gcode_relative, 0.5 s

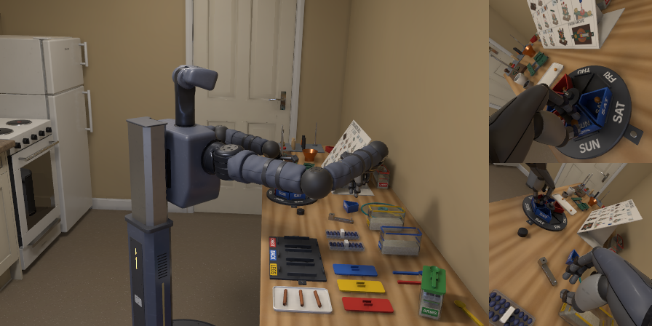R 480 -460 152, 2 6 -100, 62 78 6, 15, tips 15 32 124, 23 62 126, 7 62 125, -10 40 66, -22 39 59. L 512 -91 60, 4 1 -100, -97 -24 -4, 6, tips 15 -35 125, 24 -55 126, 7 -56 126, -10 -42 58, -22 -41 53. Base. Camera -924 -1321 744, 66 69 -29, 72 -69 3

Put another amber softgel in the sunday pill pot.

T1 G91 G1 X0.0 Y0.0 Z0.0 A0.0 B0.0 C0.0 S15.5
T2 G91 G1 X-0.2 Y-0.2 Z1.2 A0.0 B0.0 C0.0 S20.9
T2 M100 (thumb) -0.3 5.5 0.2
T2 M100 (index) 0.3 -10.4 0.3
T2 M100 (middle) 0.0 -10.5 0.4
T2 M100 (ring) -0.3 -0.3 2.8
T2 M100 (little) -0.4 0.0 2.1
